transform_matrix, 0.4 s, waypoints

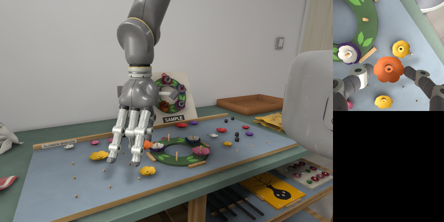R 526 100 100, 0 0 -100, -61 80 0, 54, tips 0 -39 176, 30 112 167, 0 38 178, -30 111 168. Base. Camera 79 352 327, 77 -58 -27, -60 -80 0
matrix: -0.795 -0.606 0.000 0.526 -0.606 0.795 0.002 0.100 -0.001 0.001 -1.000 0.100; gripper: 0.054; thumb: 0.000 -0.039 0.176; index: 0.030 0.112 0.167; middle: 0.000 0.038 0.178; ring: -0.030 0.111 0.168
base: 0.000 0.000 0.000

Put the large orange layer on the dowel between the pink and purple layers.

matrix: -0.669 -0.743 0.000 0.491 -0.743 0.669 -0.001 0.015 0.001 -0.001 -1.000 0.095; gripper: 0.039; thumb: 0.000 -0.036 0.175; index: 0.030 0.111 0.167; middle: 0.000 0.033 0.177; ring: -0.030 0.117 0.163
